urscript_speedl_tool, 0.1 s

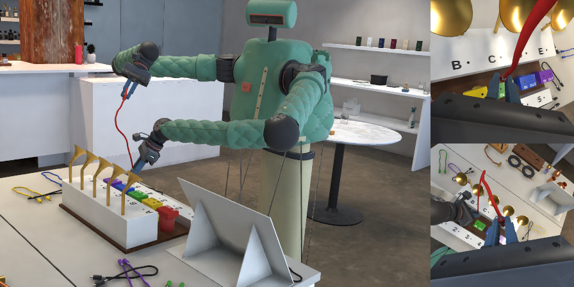R -335 289 1834, -34 79 -51, -93 -35 7, 12. L -280 573 1737, -54 84 -1, -29 -18 94, 13. Base. Camera 780, 2 25 97, 100 -6 0

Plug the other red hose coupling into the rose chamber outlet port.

speedl(in_tool([-0.020, -0.018, 0.041, 0.09, 0.05, 0.08]), a=5) # right
rq_move(254) # right
speedl(in_tool([0.000, -0.009, -0.008, 0.00, 0.00, 0.00]), a=5) # left
rq_move(255) # left
set_base([0.000, 0.000, 0.00])
